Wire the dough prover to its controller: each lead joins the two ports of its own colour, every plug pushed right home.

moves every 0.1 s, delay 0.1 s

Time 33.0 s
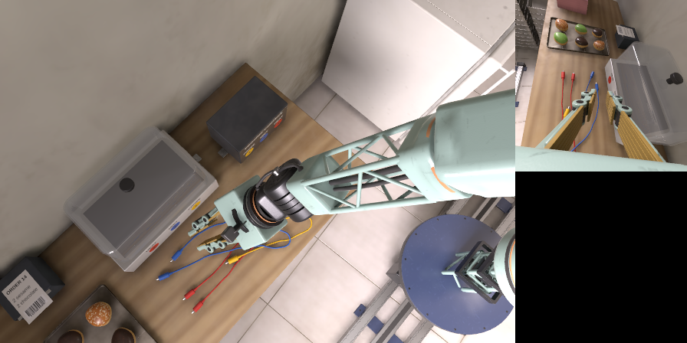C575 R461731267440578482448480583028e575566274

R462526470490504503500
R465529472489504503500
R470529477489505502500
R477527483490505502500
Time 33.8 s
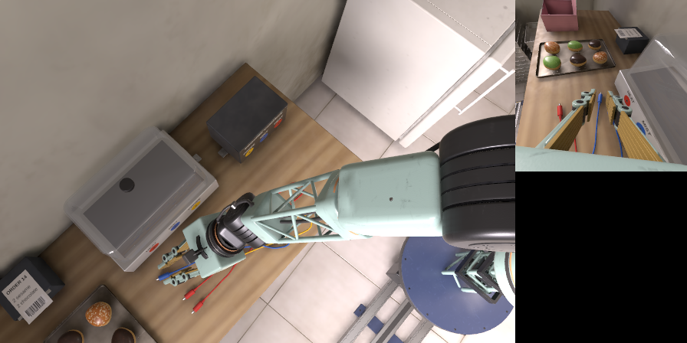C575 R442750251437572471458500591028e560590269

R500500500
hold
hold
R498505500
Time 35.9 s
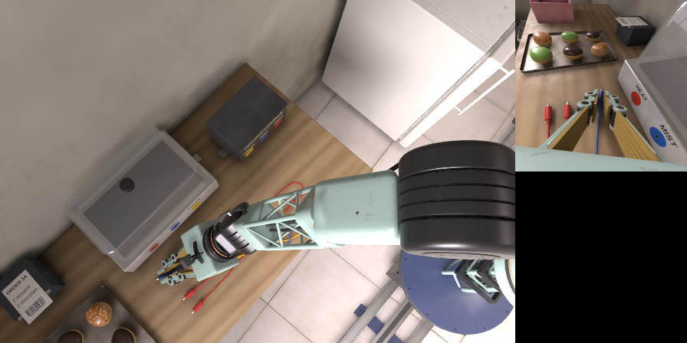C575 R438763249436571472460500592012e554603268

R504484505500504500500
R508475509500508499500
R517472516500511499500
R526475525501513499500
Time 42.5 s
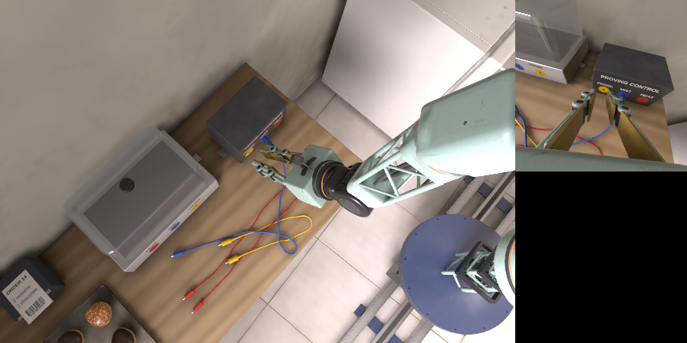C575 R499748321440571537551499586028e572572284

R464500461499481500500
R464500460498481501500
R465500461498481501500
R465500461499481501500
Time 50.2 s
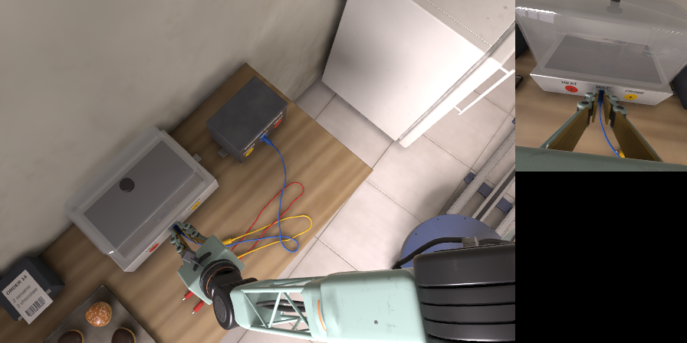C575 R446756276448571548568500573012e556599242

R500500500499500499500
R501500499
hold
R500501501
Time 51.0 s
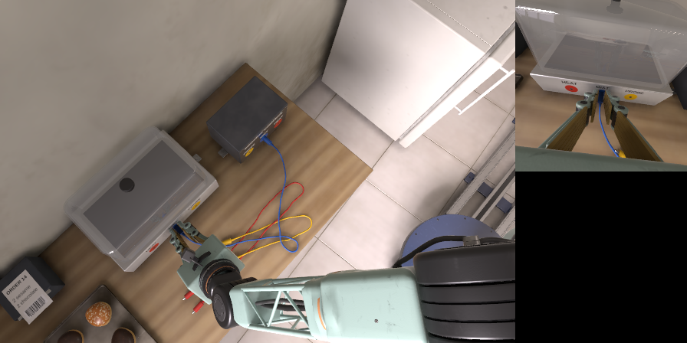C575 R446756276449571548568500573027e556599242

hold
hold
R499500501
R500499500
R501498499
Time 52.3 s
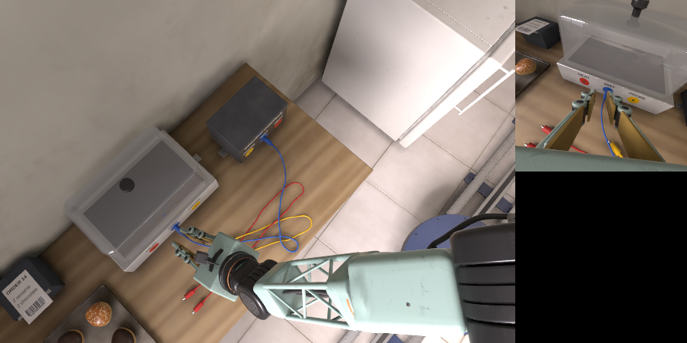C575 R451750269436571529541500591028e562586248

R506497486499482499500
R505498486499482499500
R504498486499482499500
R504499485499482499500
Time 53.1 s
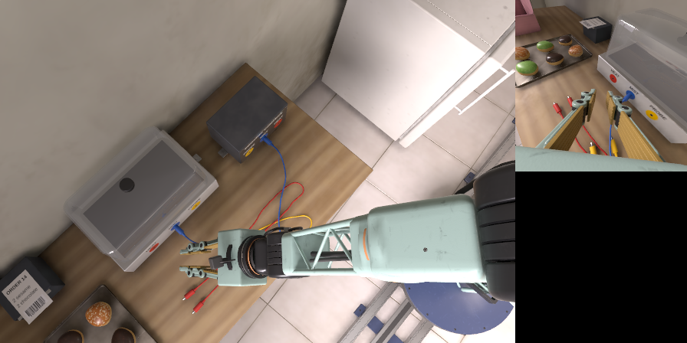C575 R455749256431572494490499600028e564581260

R504502483499480500500
R504503483498480500500
R504503484498480500500
R505503484498480499500
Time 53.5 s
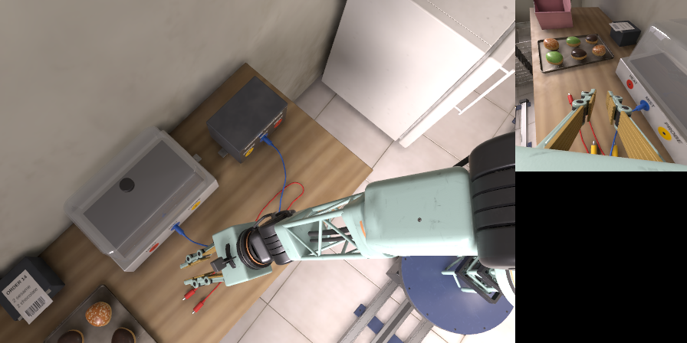C575 R457749249434572478467499594028e564582264

R504503484498480499500
R503503486499481500500
R504503490499483500500
R502502492499488500500
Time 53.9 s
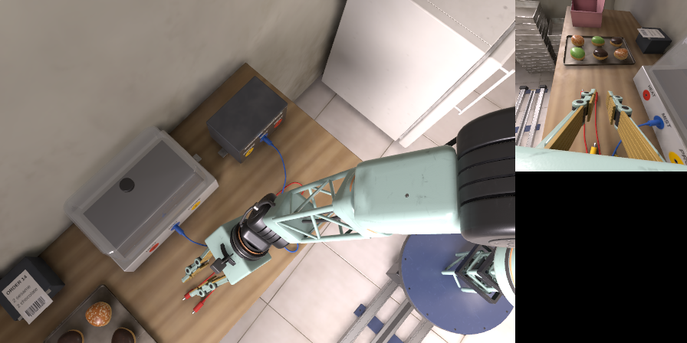C575 R459750243443573461443499582028e563585270

R501502496499492500500
hold
hold
R500500500
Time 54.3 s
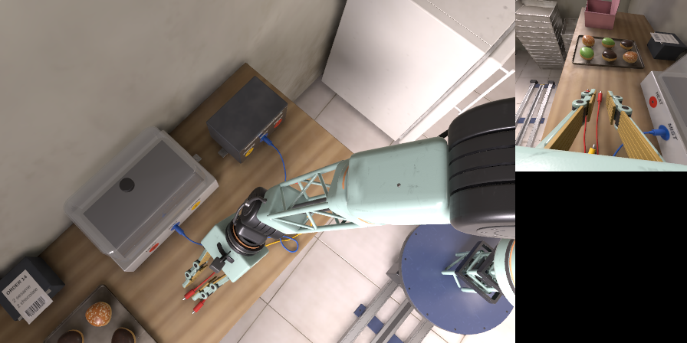C575 R459751241447572455435499576028e562587273

hold
R499503499
R497509498
R495516496
R493521494
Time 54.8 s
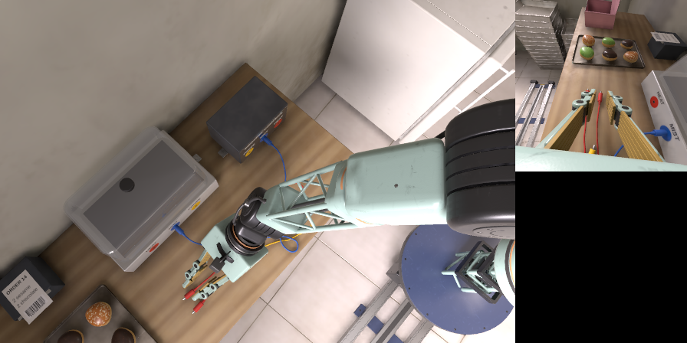C575 R458754241448572455435500576028e560590272

R493521494
R494518495500501500500
R496512497500501500493
R498507498
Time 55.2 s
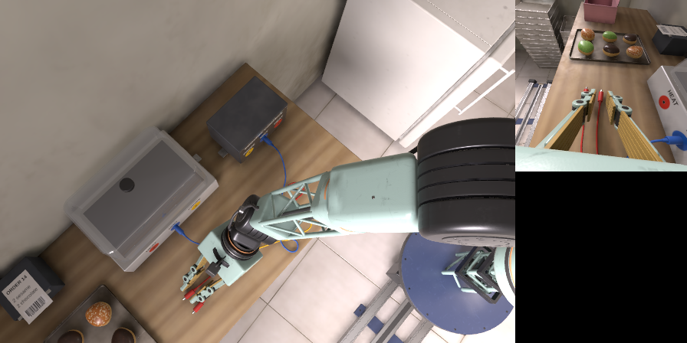C575 R456762238448572455435500576028e557598271

R499503499
hold
hold
hold
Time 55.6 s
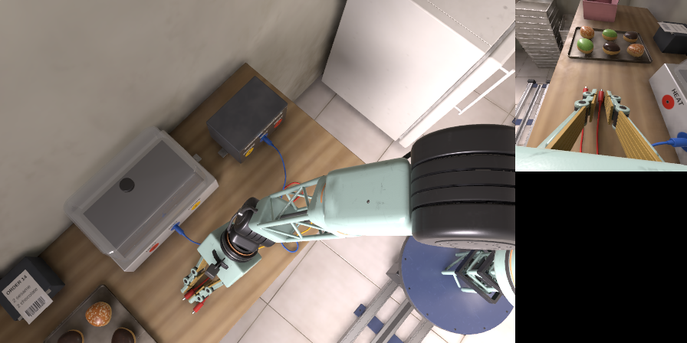C575 R455763238448572455435500576021e556598271

R500500500500500500479
hold
hold
hold
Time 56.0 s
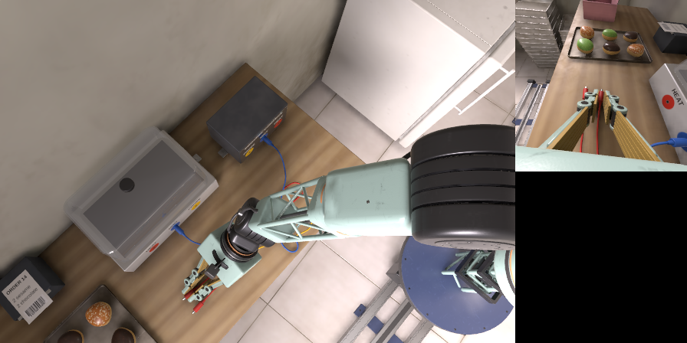C575 R455763238448572455435500576012e556598271

hold
R500499501500501500500
R499497501500504500500
R498495501500509500500
R498493502500514500500
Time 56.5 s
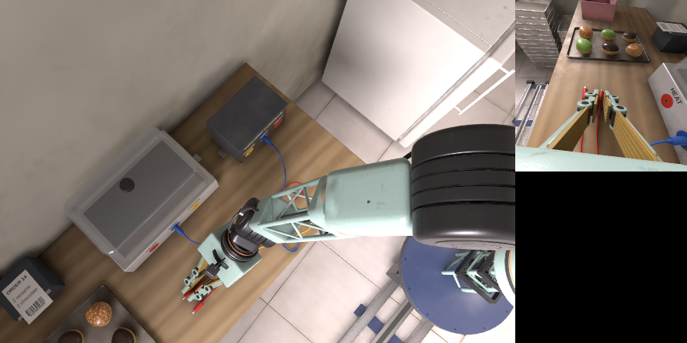C575 R455762238446572457438500579012e557597269

R497491503501517500500
R497491504501518500500
R497491503501519500500
R496490504501519500500
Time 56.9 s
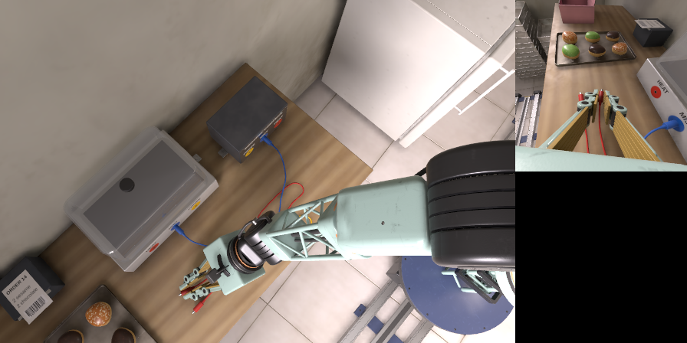C575 R454759240437572471459501591012e559591261

R496491504501518499500
R495492504502518500500
R495493505502518500500
R495493505502518500500
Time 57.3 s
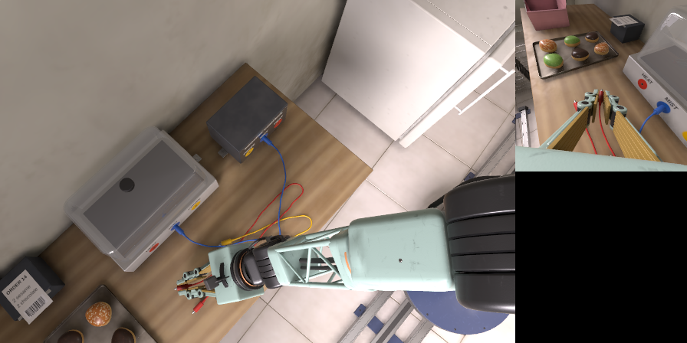C575 R452756241433572486480501598012e560588254

R495495506501517500500
R495497506501516500500
R494498507501516500500
R493500507501517500500
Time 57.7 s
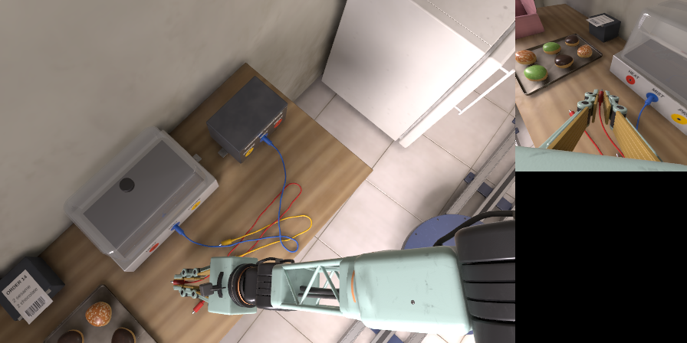C575 R450753244431573502504501600012e562586246

R494501507501517500500
R494502506502516501500
R494502506502516501500
R493503506501517500500
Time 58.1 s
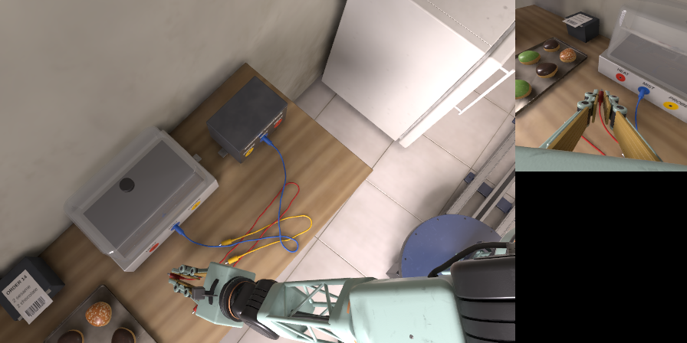C575 R447754247434573520530501595012e561590237

R494504507501518500500
R494505507501518500500
R494504506501518501500
R495504506501518500500
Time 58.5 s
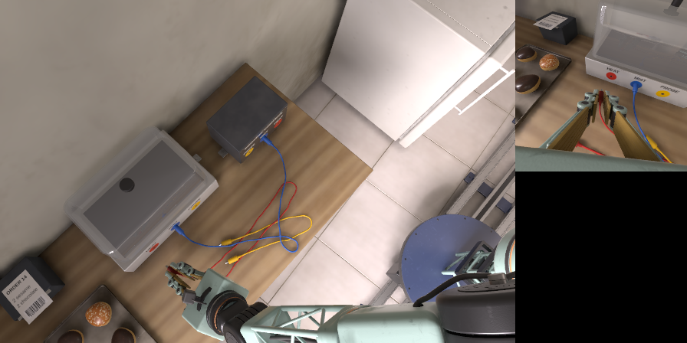C575 R444755250442573536553501585012e559597230

R496504505501515500500
R498503502501510500500
R499501500
R499500500501501501500
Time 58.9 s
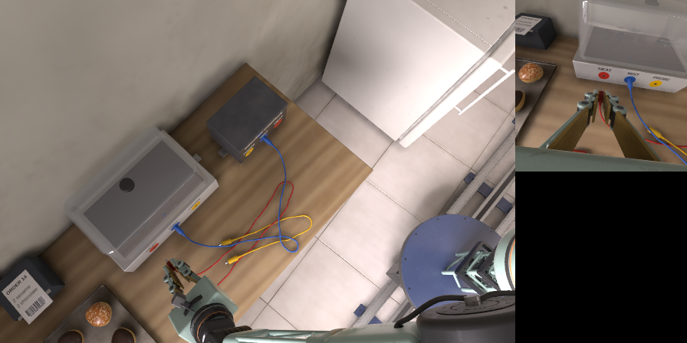C575 R443757251450573546568500574012e557602227

hold
hold
R495499506
R490499511
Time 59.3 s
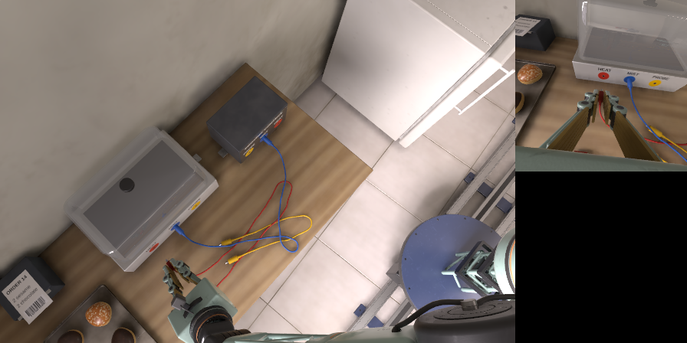C575 R443757251449572547568500573012e557602226

R486499514
R485499514
R487499512
R490501510
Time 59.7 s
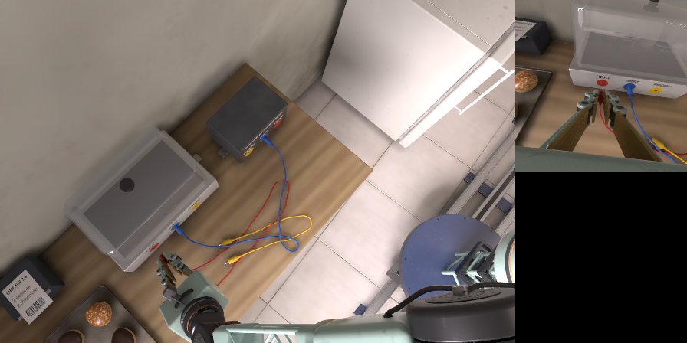C575 R438756256450573547568500573012e555605230

R492500507
R493500506
R493499507501500502500
R491498509
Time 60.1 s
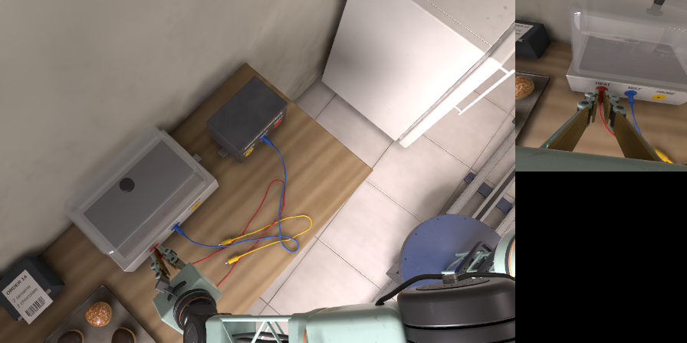C575 R434756260450573547568500573012e554607233

R490499509502500503500
R490498509
R492499507
hold
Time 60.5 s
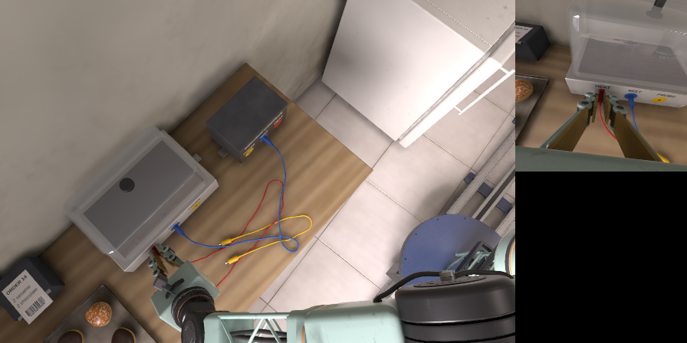C575 R433756261449572547568500573012e554608233

R492499507502500502500
hold
R493499506
R497499503501500502500
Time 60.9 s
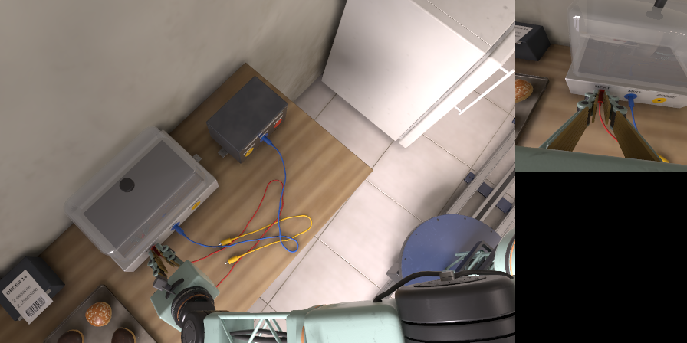C575 R433756261449572547568500573012e554608233

R500500500500500500500
R502500499
hold
R501500501
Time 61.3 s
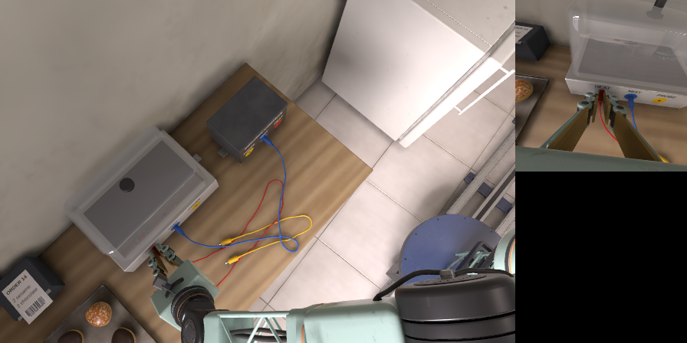C575 R433756261449572547568500573012e554607234

R500500502500501499516
hold
hold
hold
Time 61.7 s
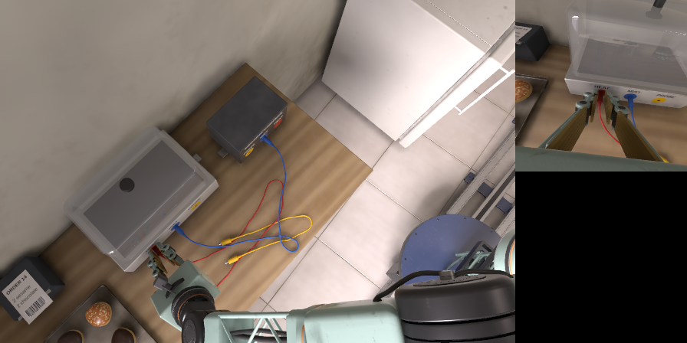C575 R433756261449572547568500573024e554608233

hold
R501498499
R502497497
R504495495500498500500
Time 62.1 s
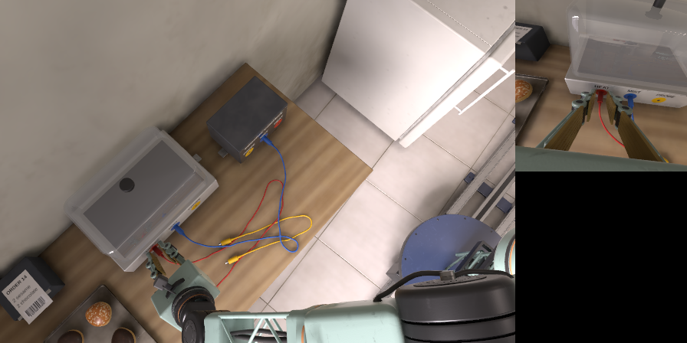C575 R433756261449572547568500573028e554607233

R505493494500496500500
R507491494500491500500
R508491492500486499500
R510492491499483499500
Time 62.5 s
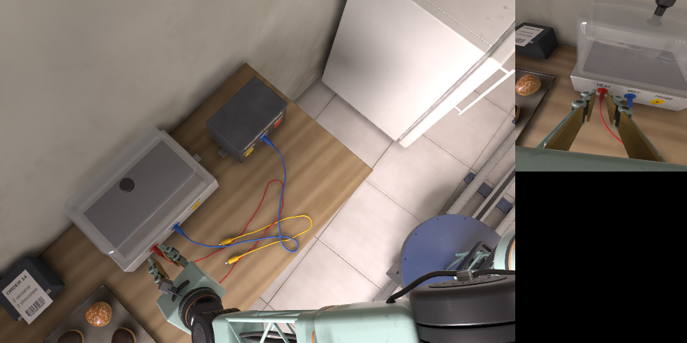C575 R436752258443572541558500581028e557599234

R511493490499482499500
R511495491499483499500
R510496492499485499500
R509496492499485500500
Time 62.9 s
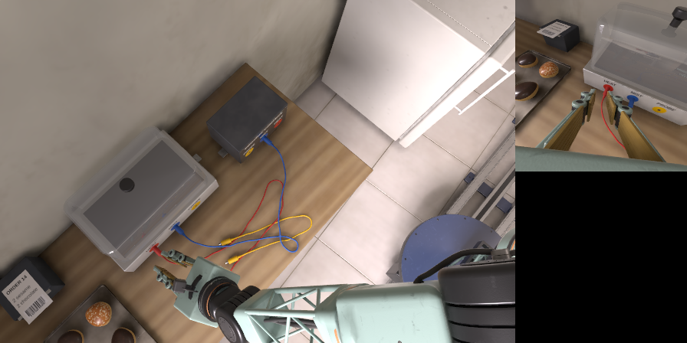C575 R440749254435572526537499593028e560590240

R510498492499486499500
R510499493499486499500
R509499493499486499500
R509499493499486500500
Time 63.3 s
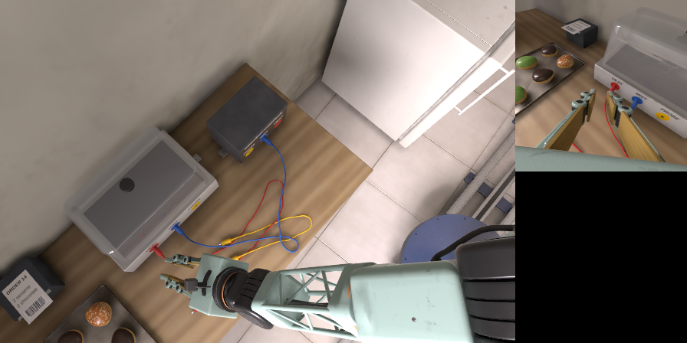C575 R445749250432572512517499599028e562586245

R509500492499486500500
R509500492499485499500
R509500491499484499500
R510500491499484500500
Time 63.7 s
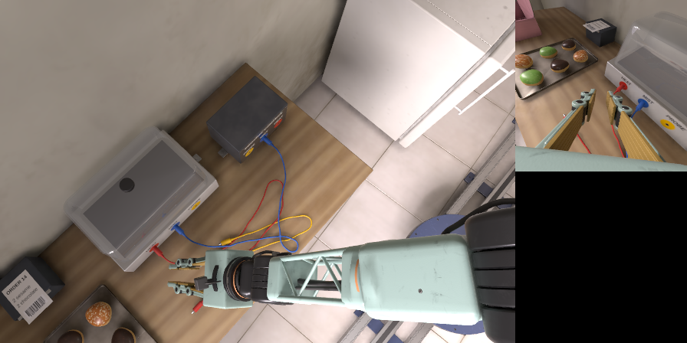C575 R449748247431572500498499600028e563584249

R511500491499483500500
R511501490499482499500
R512502490498482499500
R512502489498481500500
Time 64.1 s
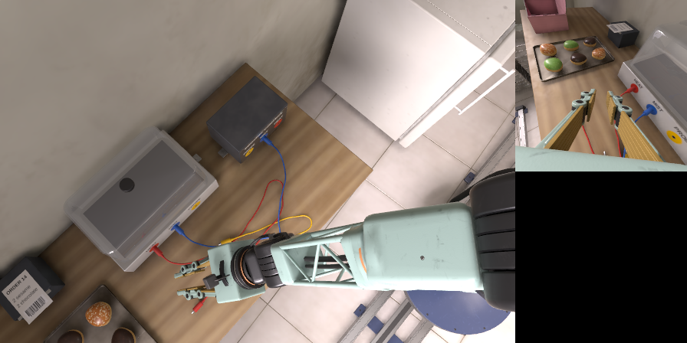C575 R454749242434573481472499596028e564582258

R513502489499480500500
R513502489499480499500
R513503489498480499500
R512503490498480499500
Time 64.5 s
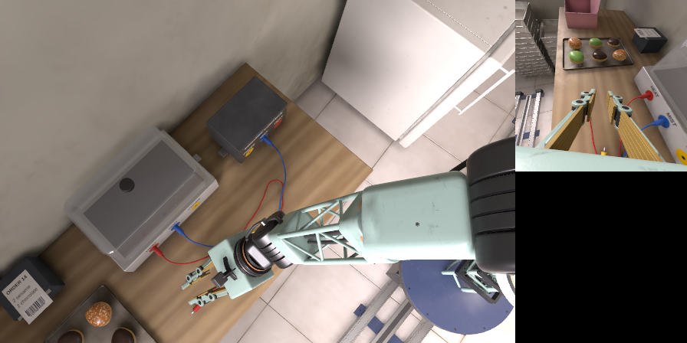C575 R460749237442573464446499584028e563583265

R511504492499481500500
R509503493499484500500
R506502495499488500500
R503501497499492499500
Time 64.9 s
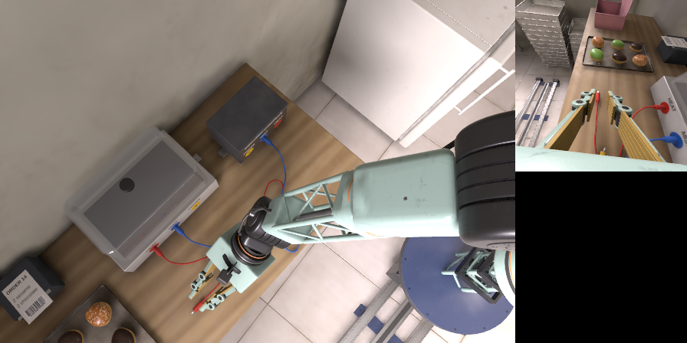C575 R464751235451573453430499571028e562585269

hold
R500500500499499500500
hold
hold
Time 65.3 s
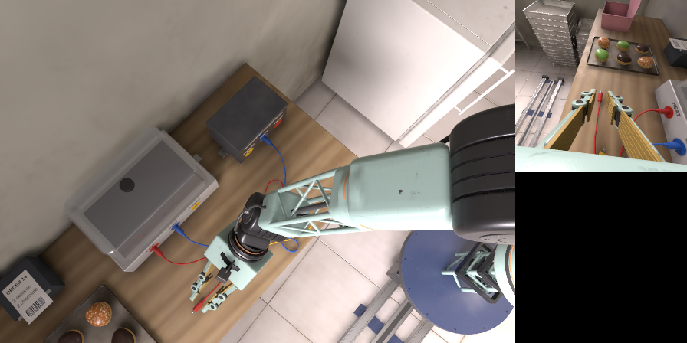C575 R465751234453573450426500568028e562586271

R498508498
R496515495
R493521493
R493521493
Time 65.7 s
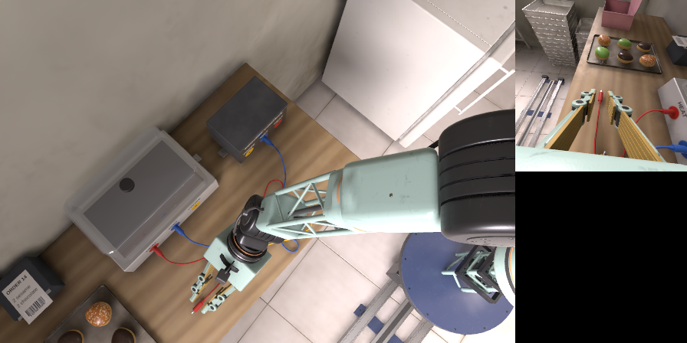C575 R463756232454573449426500567028e559591270

R495519495
R496514496500500501493
R497508498
R498505499
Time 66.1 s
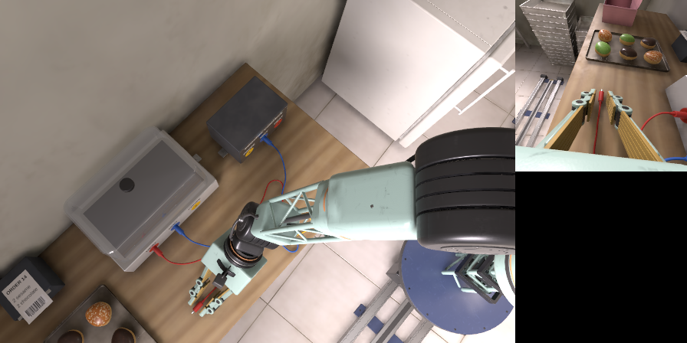C575 R461763231454573449426500567028e556598269

hold
hold
hold
R500500500500500500479
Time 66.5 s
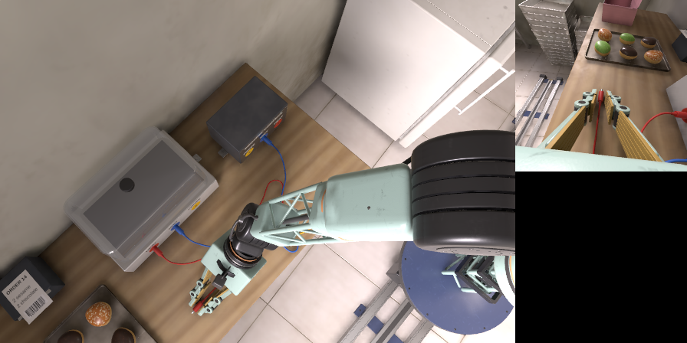C575 R461763230453572449426500567021e556598269

hold
hold
hold
R500499500
R501495501500501500500
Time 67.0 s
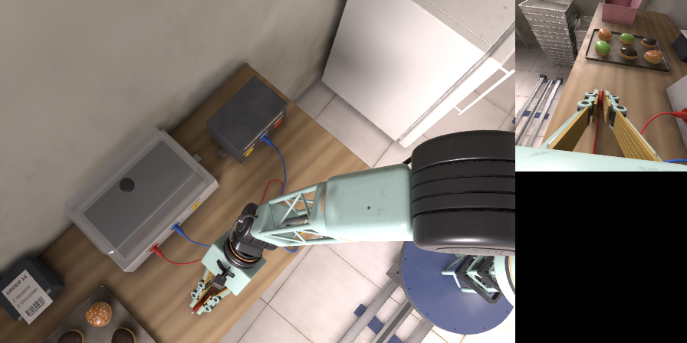C575 R461763230453572449426500567012e556598269

R502489503500503500500
R505480508500507499500
R509474514500511499500
R516473526500514499500
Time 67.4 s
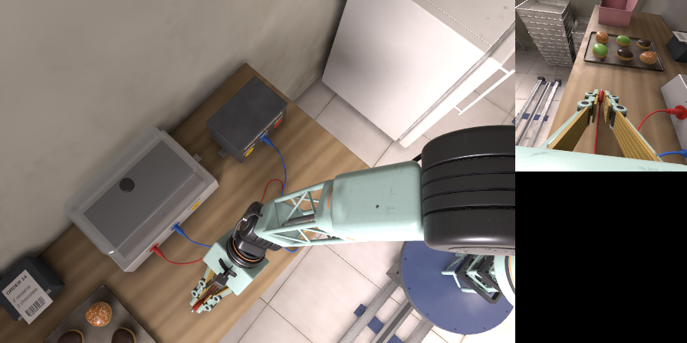C575 R462757233450572452431500573012e560589269

R522478536501516499500
R526487543500517499500
R528496545500517499500
R528501547501517500500
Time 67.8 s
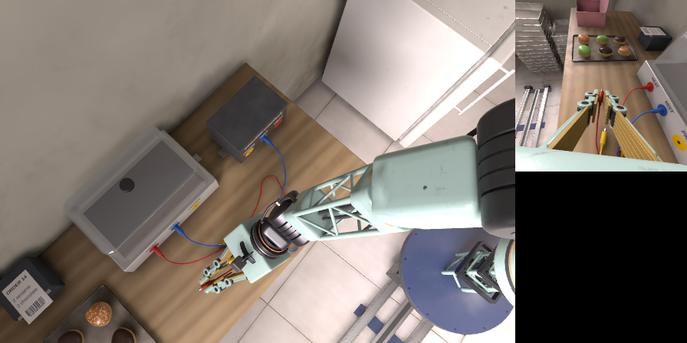C575 R471749246441572464448501586012e566579272

R528501546501517499500
R528501546501518499500
R529502546501518499500
R529501546501518499500
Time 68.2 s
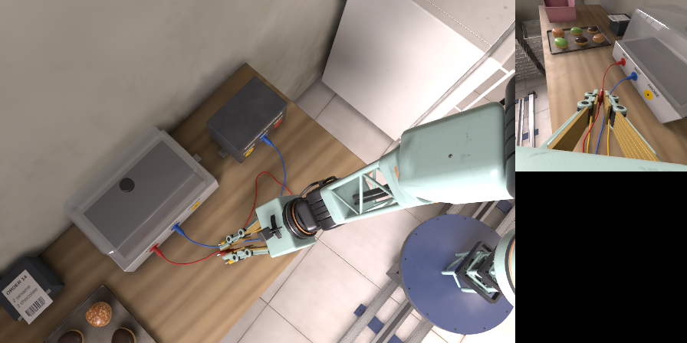C575 R483749267434572479471501596012e570574279

R528501547501518499500
R528501547501518499500
R528502547502519499500
R528501547502519499500
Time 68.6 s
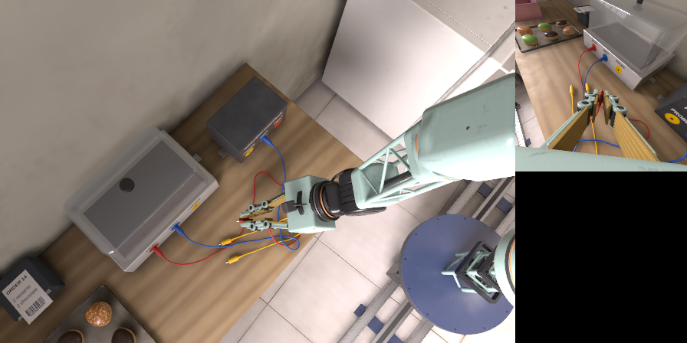C575 R495749287431572496496502600012e573571286

R528501546502518499500
R528500547501518499500
R528500547501519499500
R528501547501519499500
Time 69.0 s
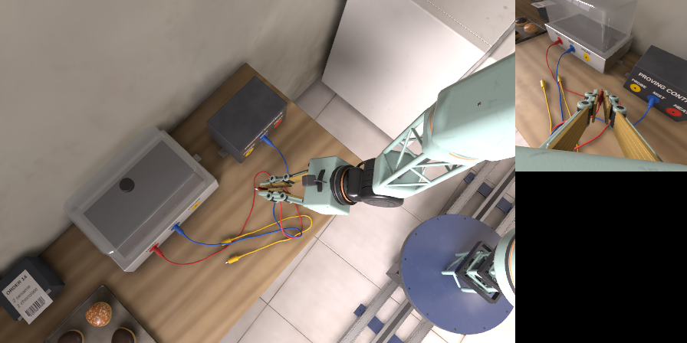C575 R509749310433573516525502597012e576570294

R528503546502519499500
R527506546502519499500
R527510545502519499500
R524514540502519500500
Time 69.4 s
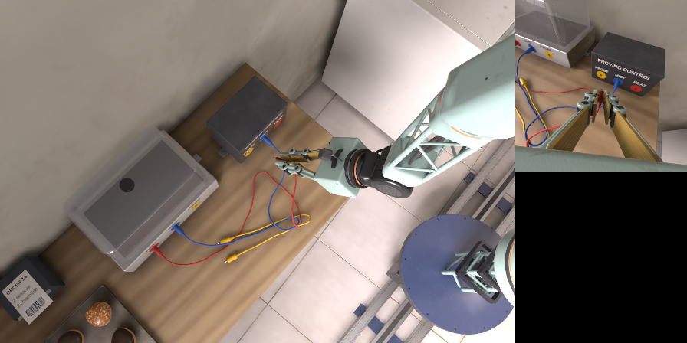C575 R521750330440573533549501587012e577571301

R520515533502517500500
R513513523502513499500
R508509514501509499500
R503505505
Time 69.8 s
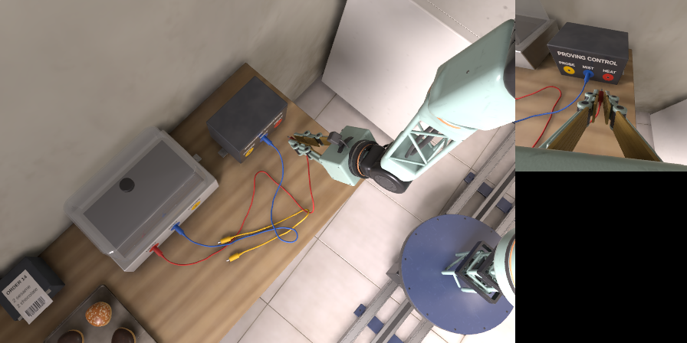C575 R529756342448573545566501575012e575576303

hold
hold
hold
hold
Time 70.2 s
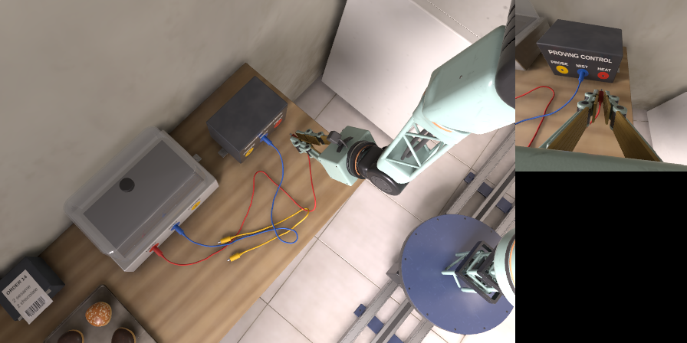C575 R529757343450573547568500573012e574577303

hold
R494500505
R489499511
R486500514500501500500
R485499514
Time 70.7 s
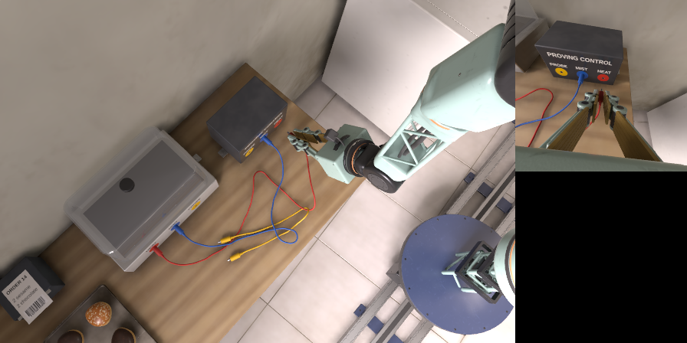C575 R527757345450573547568500573012e575577304

R487499512
R491500509
R493499507
R493500507
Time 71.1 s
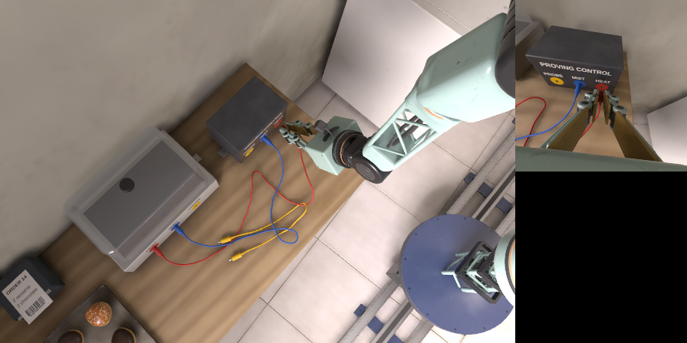C575 R521756350450573547569500573012e575577306

R493500507501500501500
R491499509502500502500
R491499509502500503500
R491499509502500503500
